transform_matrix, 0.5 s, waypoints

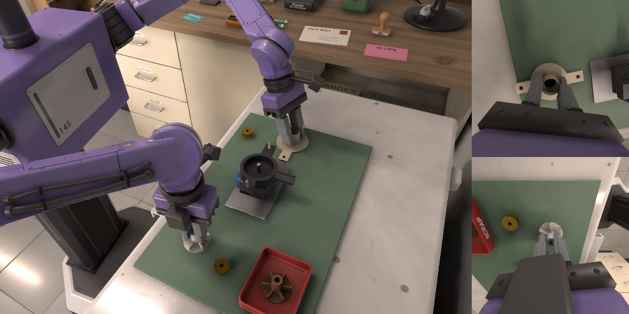R 487 -174 38, 0 0 -100, -100 -5 0, 16. L 593 145 32, 31 -15 -94, -44 -90 0, 30. Camera 704 -459 582, -28 64 -71, 94 35 -5
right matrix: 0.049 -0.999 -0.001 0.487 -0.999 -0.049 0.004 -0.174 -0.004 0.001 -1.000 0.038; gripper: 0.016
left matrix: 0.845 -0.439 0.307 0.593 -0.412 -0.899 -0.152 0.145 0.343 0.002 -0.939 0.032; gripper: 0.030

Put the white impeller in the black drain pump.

right matrix: 0.063 -0.998 -0.002 0.488 -0.998 -0.063 0.003 -0.172 -0.004 0.001 -1.000 0.082; gripper: 0.000
left matrix: 0.845 -0.439 0.307 0.592 -0.411 -0.899 -0.152 0.148 0.343 0.002 -0.939 0.063; gripper: 0.020
